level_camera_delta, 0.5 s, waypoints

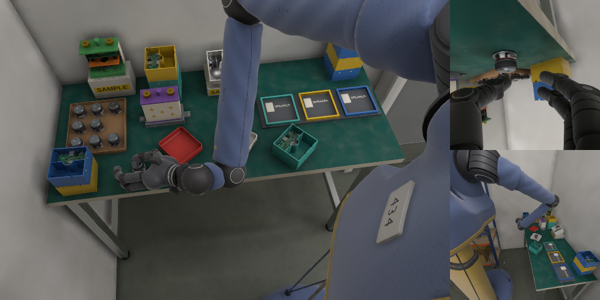R -294 920 509, -80 45 40, -52 -19 -83, 47, tips 0 -35 177, 15 34 178, -15 34 178. Base. Camera 980, -1 85 52, 100 1 0

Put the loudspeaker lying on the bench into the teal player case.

R500501499501500500501t500499500i500501500m500500500
